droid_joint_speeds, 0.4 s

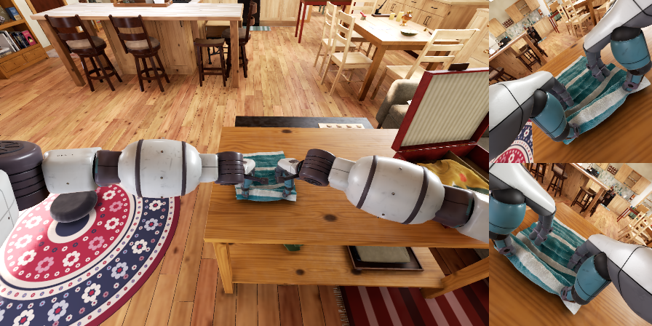R joints 77 50 -77 110 33 -59 61, 700 -149 819, 1 5 -100, 99 17 1, 45, tips 22 25 153, 30 91 155, 6 90 154. L joints 95 34 -100 107 31 -62 82, 697 -13 820, 1 -6 -100, -98 18 -2, 45, tips 21 -25 153, 29 -90 155, 6 -91 155. Torso joints 483. Base. Head 0 45. Camera 196 0 1448, 71 0 -71, 0 -100 0

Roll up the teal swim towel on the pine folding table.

[0.01, -0.01, 0.01, -0.03, 0.01, 0.01, -0.02, 0.62, 0.000, 0.000, 0.000, 0.000, 0.000, 0.000, 0.000, 0.000, 0.000, 0.00, -0.01, 0.01, -0.02, 0.01, 0.01, -0.02, 0.62, 0.000, 0.000, 0.000, 0.000, 0.000, 0.000, 0.000, 0.000, 0.000, 0.000, 0.000, 0.000, 0.000, 0.00, 0.00]
